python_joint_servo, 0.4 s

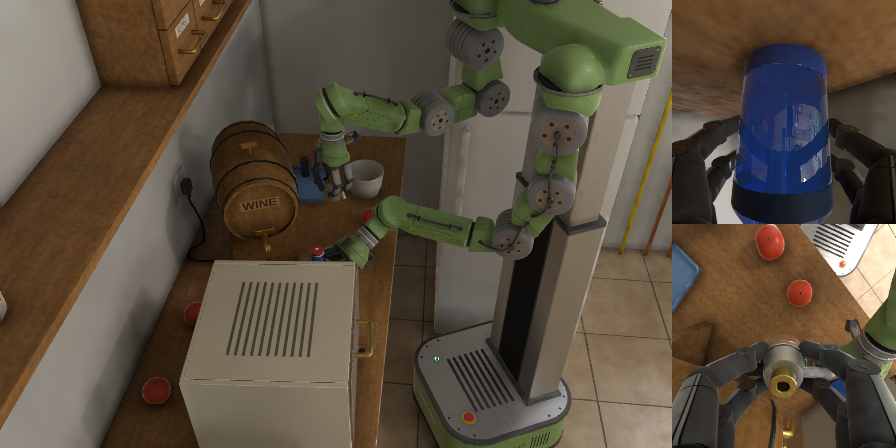R joints -10 -18 94 43 67 -158 -34, 491 -132 243, 5 -1 -100, -38 93 -3, 27, tips 19 -21 146, 18 22 146, -18 18 146, -18 -18 146. L joints -36 -4 14 86 110 71 133, 581 41 83, 83 22 -51, -26 97 0, 79, tips 18 48 146, 18 -47 146, -18 -46 147, -18 46 146. Torso joints 819. Base. Camera 849 1197 1286, -20 -74 -65, -95 30 -4
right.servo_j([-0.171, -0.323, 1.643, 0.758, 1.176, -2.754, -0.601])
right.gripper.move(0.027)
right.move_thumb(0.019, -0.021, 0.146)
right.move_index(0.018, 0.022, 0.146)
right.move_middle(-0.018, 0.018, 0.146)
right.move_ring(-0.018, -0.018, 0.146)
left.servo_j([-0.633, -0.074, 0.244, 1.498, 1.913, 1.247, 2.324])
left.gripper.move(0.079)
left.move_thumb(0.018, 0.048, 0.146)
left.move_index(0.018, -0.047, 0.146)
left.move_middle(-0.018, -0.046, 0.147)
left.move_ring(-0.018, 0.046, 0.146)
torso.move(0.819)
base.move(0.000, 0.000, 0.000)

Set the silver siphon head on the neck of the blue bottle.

right.servo_j([-0.336, -0.008, 1.487, 0.591, 1.189, -2.765, -0.743])
right.gripper.move(0.012)
right.move_thumb(0.018, 0.001, 0.136)
right.move_index(0.020, -0.009, 0.132)
right.move_middle(-0.016, -0.009, 0.133)
right.move_ring(-0.016, 0.009, 0.133)
left.servo_j([-0.634, -0.076, 0.244, 1.500, 1.913, 1.245, 2.326])
left.gripper.move(0.065)
left.move_thumb(0.018, 0.024, 0.144)
left.move_index(0.018, -0.010, 0.139)
left.move_middle(-0.018, -0.010, 0.139)
left.move_ring(-0.018, 0.009, 0.139)
